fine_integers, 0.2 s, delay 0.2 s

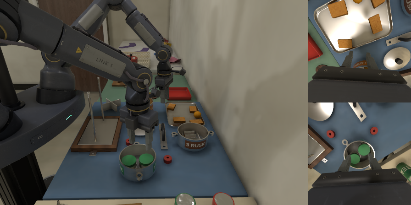R 508 -2 103, 2 2 -100, 97 -24 2, 54. L 486 380 82, 5 0 -100, -12 -99 -1, 40. Base. Camera 703 -469 502, -27 85 -45, 95 31 1
50845,-226,10255,24750,19344,417,5430,48552,38003,8187,-31295,1853,-722,4033,0,0,0

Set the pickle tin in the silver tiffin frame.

53239,1650,10128,16865,26496,179,5430,60140,38149,7162,-31092,-3221,-1409,4033,-2,-7,-2
